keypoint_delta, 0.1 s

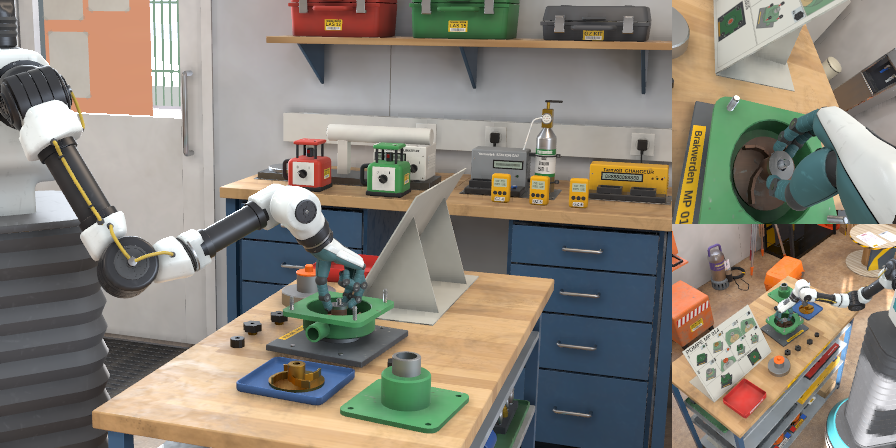R 9 531 1817, -1 100 0, 83 1 56, 28, tips 15 26 124, 24 67 125, 6 70 125, -9 41 57, -21 40 52. Base. Camera 615, 0 20 98, 100 -1 0

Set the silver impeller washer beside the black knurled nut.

R498481500513500509488499492t501515496i499493498m500492497r499500500l500500499 B500500500
